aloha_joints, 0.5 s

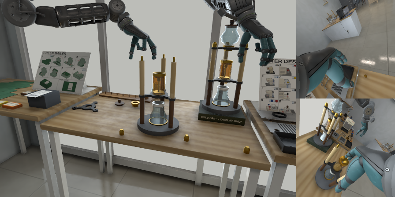R joints -8 27 -87 126 145 71 -133, 100 71 1066, 5 3 -100, 75 66 6, 96, tips 15 -10 124, 24 103 125, 7 103 126, -10 40 66. L joints -5 59 -25 115 23 -51 46, 449 327 1074, 0 -1 -100, -100 1 0, 69, tips 15 -5 125, 24 -89 126, 6 -89 125, -10 -40 66. Torso joints 659. Base. Camera 859 -290 1146, -84 44 -32, 46 89 1
[-0.095, 1.028, -0.430, 2.010, 0.399, -0.882, 0.798, 0.72, 0.015, -0.005, 0.125, 0.024, -0.089, 0.126, 0.006, -0.089, 0.125, -0.010, -0.040, 0.066, -0.131, 0.467, -1.515, 2.196, 2.523, 1.232, -2.319, 1.00, 0.015, -0.010, 0.124, 0.024, 0.103, 0.125, 0.007, 0.103, 0.126, -0.010, 0.040, 0.066, 0.659, 0.000, 0.000, 0.000]

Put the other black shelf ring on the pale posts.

[-0.095, 1.027, -0.430, 2.010, 0.397, -0.883, 0.798, 0.72, 0.015, -0.005, 0.125, 0.024, -0.090, 0.126, 0.006, -0.089, 0.125, -0.010, -0.040, 0.066, -0.130, 0.739, -1.693, 2.121, 2.411, 0.889, -2.282, 1.00, 0.015, -0.010, 0.124, 0.024, 0.103, 0.125, 0.007, 0.103, 0.126, -0.010, 0.040, 0.066, 0.659, 0.000, 0.000, 0.000]
